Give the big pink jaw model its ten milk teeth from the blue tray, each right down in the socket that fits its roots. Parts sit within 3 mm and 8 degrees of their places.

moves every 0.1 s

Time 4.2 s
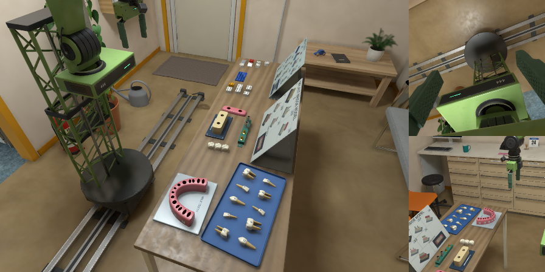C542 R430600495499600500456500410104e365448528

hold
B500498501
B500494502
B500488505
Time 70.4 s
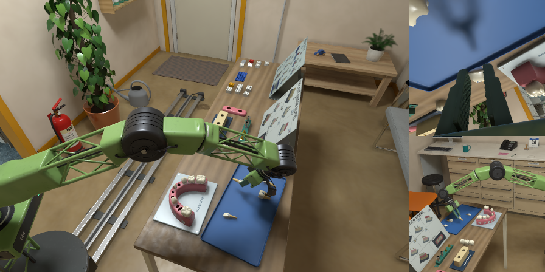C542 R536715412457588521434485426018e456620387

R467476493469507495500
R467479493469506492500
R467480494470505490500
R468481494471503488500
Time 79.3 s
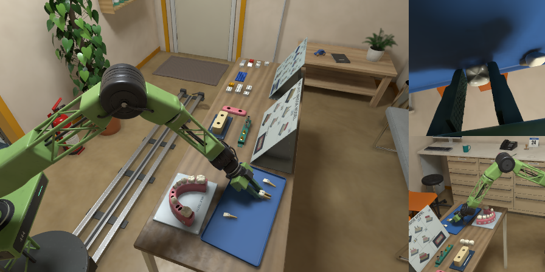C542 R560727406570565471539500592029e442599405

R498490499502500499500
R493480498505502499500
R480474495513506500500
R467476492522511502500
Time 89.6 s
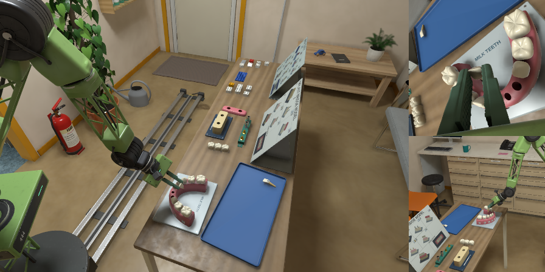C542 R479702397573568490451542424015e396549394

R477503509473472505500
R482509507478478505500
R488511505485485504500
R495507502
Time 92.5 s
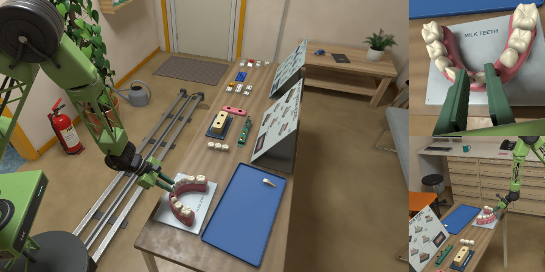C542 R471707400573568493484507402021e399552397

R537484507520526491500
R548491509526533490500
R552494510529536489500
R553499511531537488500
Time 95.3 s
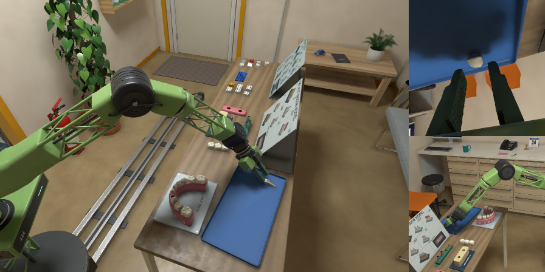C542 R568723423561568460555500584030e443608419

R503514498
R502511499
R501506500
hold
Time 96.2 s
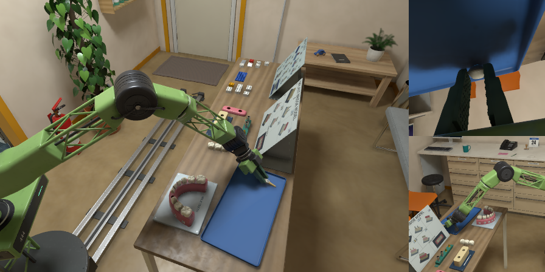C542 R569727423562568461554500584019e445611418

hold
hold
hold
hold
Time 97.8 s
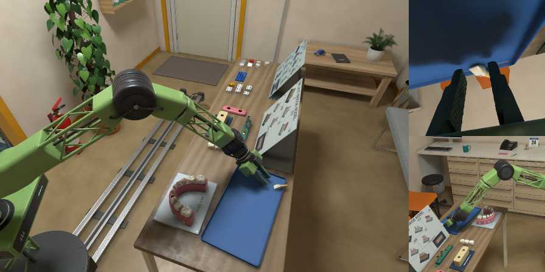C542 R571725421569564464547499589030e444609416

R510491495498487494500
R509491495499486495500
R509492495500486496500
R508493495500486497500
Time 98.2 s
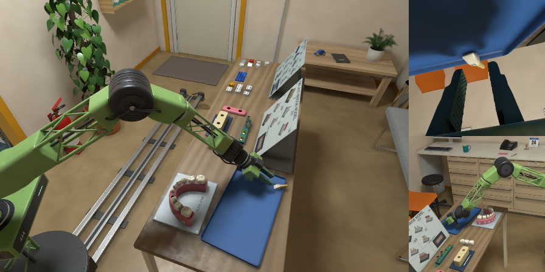C542 R575721419580556479526499596030e444605410

R508495496500486498500
R508497496499486499500
R507499496499488500500
R505503496500490501500
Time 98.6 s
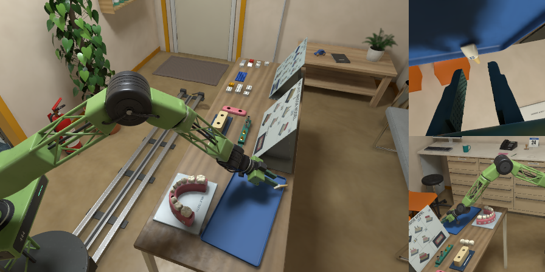C542 R578720417583555493509500600030e445604402

R504506497500493501500
R502506499500496500500
hold
hold
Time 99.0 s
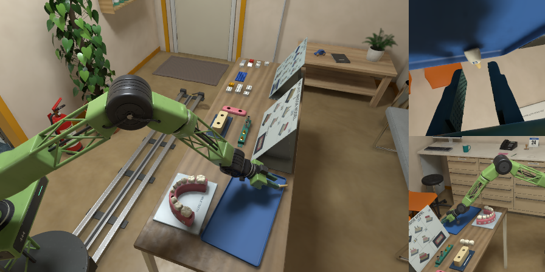C542 R579722417583556500501500600030e446605400

hold
R502504499499500499500
R503508500499500497500
R504513500
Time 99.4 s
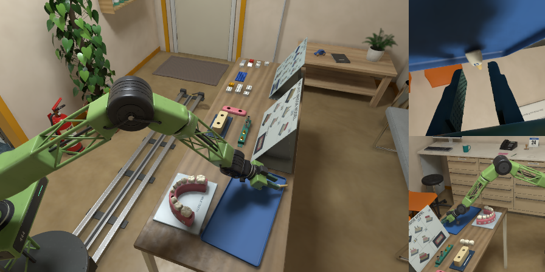C542 R580724416584554499501500600030e447607400

R505514500
R504509500
R502505500
R500501500
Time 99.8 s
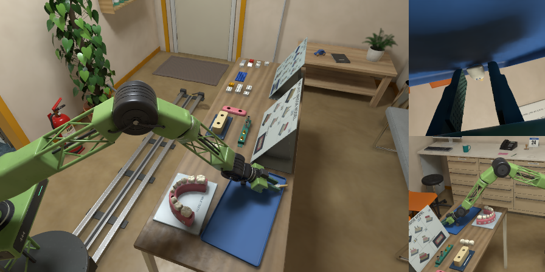C542 R581727416585553499501500600030e449610400

hold
hold
hold
R500500500500500500487
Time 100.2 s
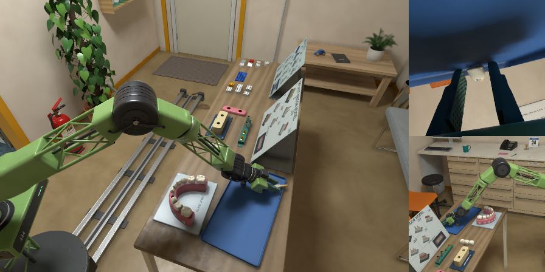C542 R581728416585553499501500600030e449610400

hold
hold
hold
R500500500500500500490
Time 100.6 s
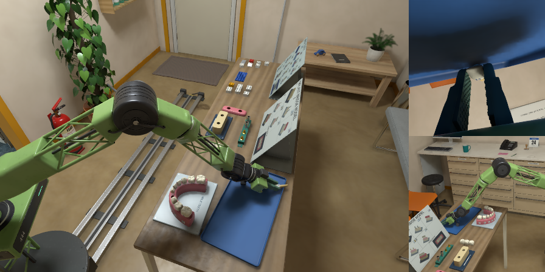C542 R581728416585553499501500600019e449610400

R500500500500500500491
R500500500500500500491
hold
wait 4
R497490499499499499500
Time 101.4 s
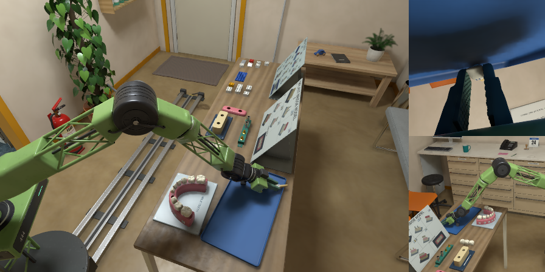C542 R581728416585553499501500600018e449610400

R493481499495497499500
R478478496484490500500
R464483493473483502500
R453484490465478502500
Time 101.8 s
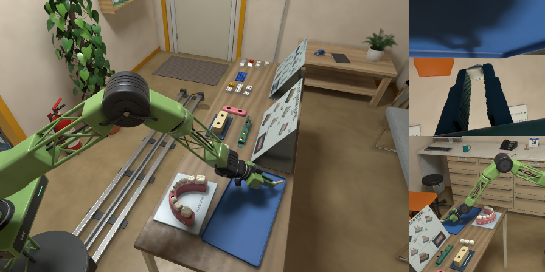C542 R575721415585553500490517598018e443600399

R448486490462475503500
R446487490461473503500
R446487490461472502500
R445489490461472502500
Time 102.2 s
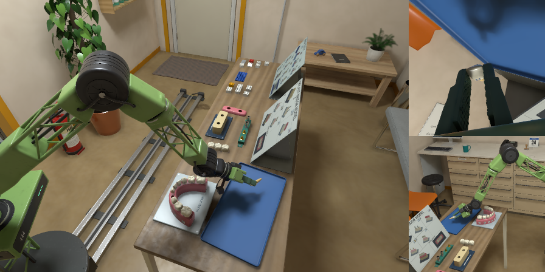C542 R550714410583555502454567558018e433584396

R445489490461472502500
R445490490462471501500
R444491490462470501500
R444491490462470500500
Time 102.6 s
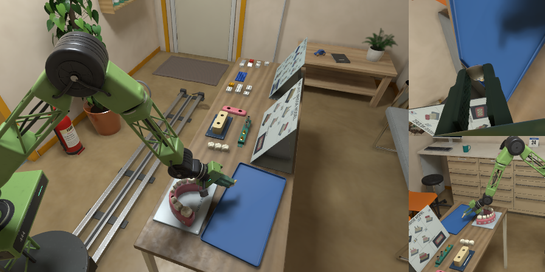C542 R530710406582557504443582501018e422571392

R443490491463470500500
R443492490463469500500
R443492490464468499500
R443493490464468498500
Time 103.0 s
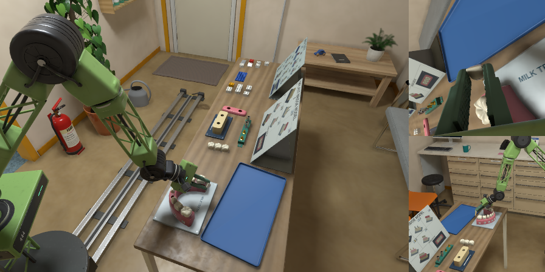C542 R502706401580560510464561429018e411560388

R442493490465468498500
R443495491467469498500
R446497491469470497500
R456501493475475498500
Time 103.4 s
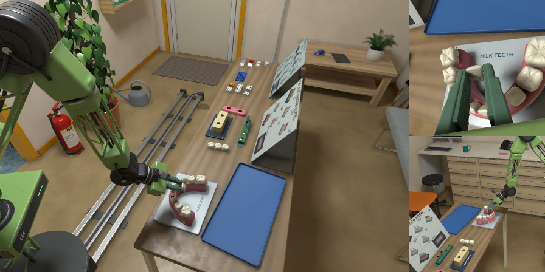C542 R479703397577562516505518402018e402552383

R468504494482482499500
R483505497490490500500
hold
hold
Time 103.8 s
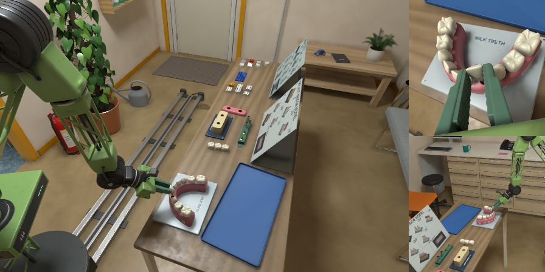C542 R470705396574564518522501403018e400550381

hold
R500502500
R501505500500499501500
R501508500
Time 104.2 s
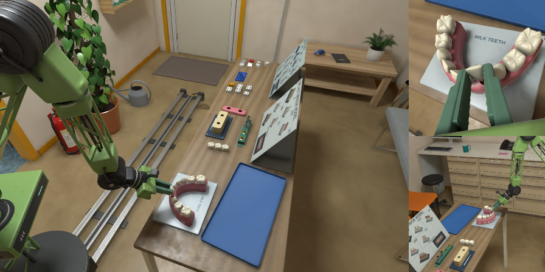C542 R470706396574565519523502403018e401551381

R500509499
R500510500
R500510500
R500508500
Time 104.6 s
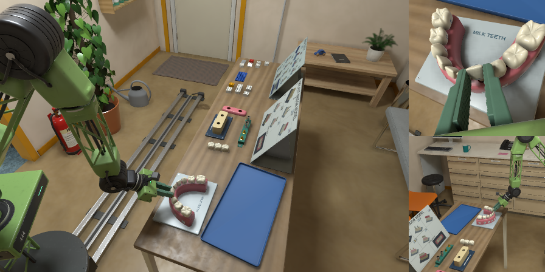C542 R470710396573565519523502403018e405554381

R500505500
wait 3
R500500500500500500510
R500500500500500500505
hold
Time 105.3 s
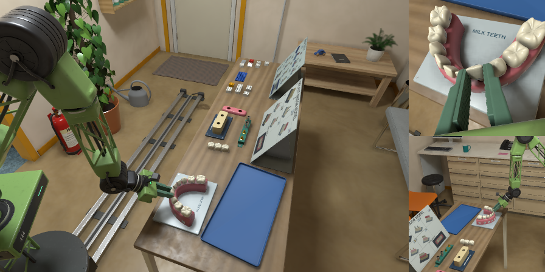C542 R470711396574565519523502403018e406555382

hold
hold
hold
hold
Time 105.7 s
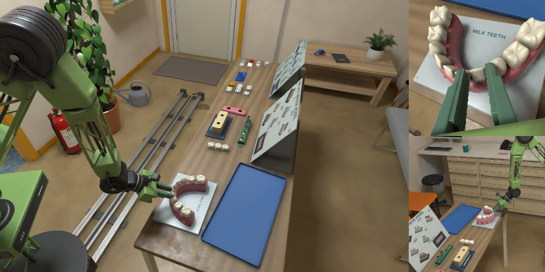C542 R470711396574565519523502403023e406555382

hold
hold
R500490500
R500479499
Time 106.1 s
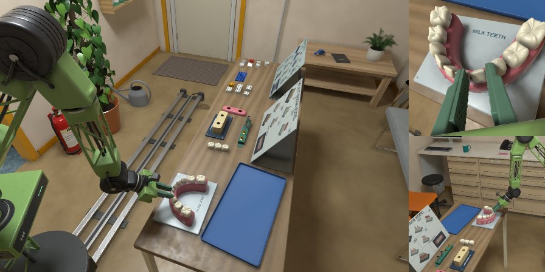C542 R470710396573565519523502403023e405554381

R499467499
R498461499
R489453498
R479452496500500500540
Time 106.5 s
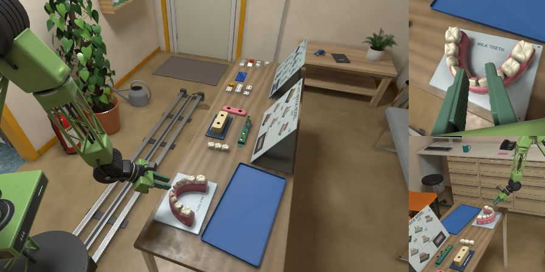C542 R469696395574565519523502403023e387542379

R472459494500500500540
R472469493500500500540
R482483495500500500540
R494494499500500500540
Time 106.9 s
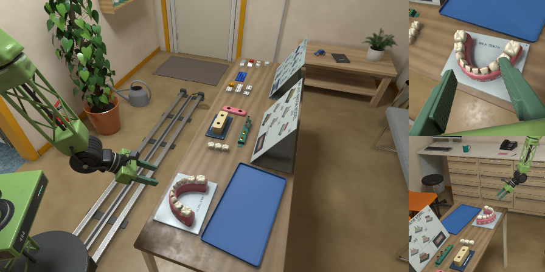C542 R458680392574565519523502403065e367532376

R501501501500500501539
hold
hold
hold
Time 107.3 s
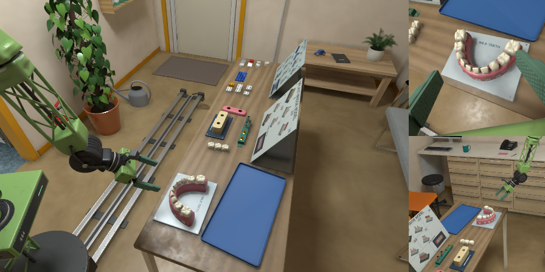C542 R458680393573565519523502403104e367531376

hold
hold
hold
hold
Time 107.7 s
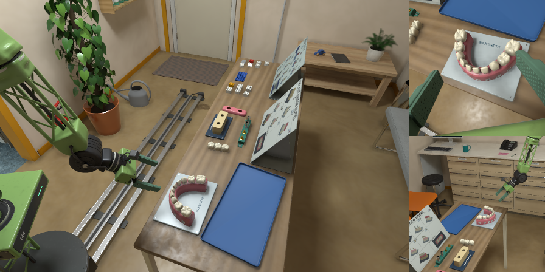C542 R458680393573565519523502403104e367531376

hold
hold
hold
hold
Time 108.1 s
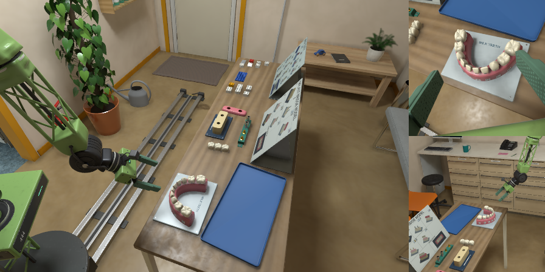C542 R458680393573565519523502403104e367531376

done
